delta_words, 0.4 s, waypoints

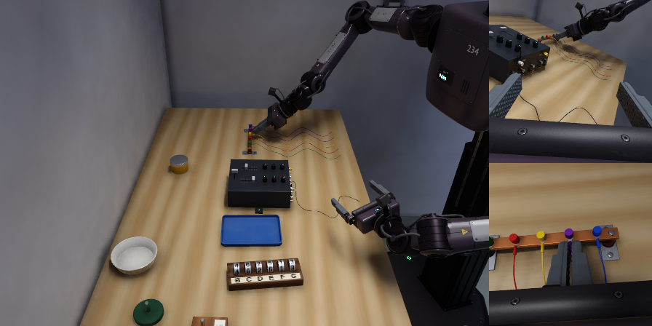R 43 817 1420, -76 64 3, 4 0 100, 3. L 295 720 901, -36 7 93, 90 -22 37, 110. Base. Camera 1652, 0 56 83, 100 0 0

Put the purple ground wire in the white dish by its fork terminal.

R right 14 tipaway 0 open 2 L tipaway 0
